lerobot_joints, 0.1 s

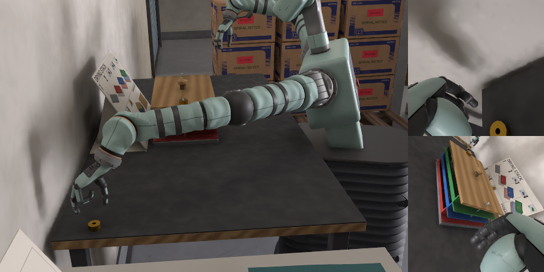R joints 120 99 -90 88 164 -91 -23, 516 -365 1048, 1 0 -100, 43 90 0, 45, tips 13 11 105, 17 68 105, 3 68 105. L joints 83 83 -78 35 108 -60 42, 582 722 882, -1 0 -100, -65 -76 1, 37, tips 12 -5 105, 13 -74 105, 5 -36 62. Torso joints 138. Base. Camera 47 1515 1444, 27 -88 -39, -96 -28 -3
{"right_j1.pos": 120.4, "right_j2.pos": 99.4, "right_j3.pos": -90.4, "right_j4.pos": 88.4, "right_j5.pos": 163.6, "right_j6.pos": -91.3, "right_j7.pos": -23.5, "right_grip.pos": 55, "right_thumb_x.pos": 12.5, "right_thumb_y.pos": 10.6, "right_thumb_z.pos": 104.6, "right_index_x.pos": 17.3, "right_index_y.pos": 67.7, "right_index_z.pos": 105.5, "right_middle_x.pos": 3.5, "right_middle_y.pos": 68.2, "right_middle_z.pos": 105.3, "left_j1.pos": 82.8, "left_j2.pos": 83.4, "left_j3.pos": -78.4, "left_j4.pos": 35.3, "left_j5.pos": 108.0, "left_j6.pos": -60.4, "left_j7.pos": 41.7, "left_grip.pos": 46, "left_thumb_x.pos": 12.5, "left_thumb_y.pos": -5.1, "left_thumb_z.pos": 104.7, "left_index_x.pos": 12.8, "left_index_y.pos": -73.6, "left_index_z.pos": 105.5, "left_middle_x.pos": 5.4, "left_middle_y.pos": -36.4, "left_middle_z.pos": 61.9, "t1.pos": 138.5, "forward.pos": 0.0, "left.pos": 0.0, "turn_left.pos": 0.0}

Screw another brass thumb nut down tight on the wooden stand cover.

{"right_j1.pos": 120.4, "right_j2.pos": 99.4, "right_j3.pos": -90.4, "right_j4.pos": 88.4, "right_j5.pos": 163.6, "right_j6.pos": -91.3, "right_j7.pos": -23.5, "right_grip.pos": 56, "right_thumb_x.pos": 12.6, "right_thumb_y.pos": 10.1, "right_thumb_z.pos": 104.7, "right_index_x.pos": 17.4, "right_index_y.pos": 67.3, "right_index_z.pos": 105.5, "right_middle_x.pos": 3.4, "right_middle_y.pos": 68.4, "right_middle_z.pos": 105.2, "left_j1.pos": 82.5, "left_j2.pos": 84.1, "left_j3.pos": -79.2, "left_j4.pos": 37.0, "left_j5.pos": 106.5, "left_j6.pos": -59.4, "left_j7.pos": 44.9, "left_grip.pos": 36, "left_thumb_x.pos": 12.5, "left_thumb_y.pos": -12.1, "left_thumb_z.pos": 104.7, "left_index_x.pos": 12.8, "left_index_y.pos": -66.6, "left_index_z.pos": 105.5, "left_middle_x.pos": 5.4, "left_middle_y.pos": -36.4, "left_middle_z.pos": 60.9, "t1.pos": 138.5, "forward.pos": 0.0, "left.pos": 0.3, "turn_left.pos": 0.0}
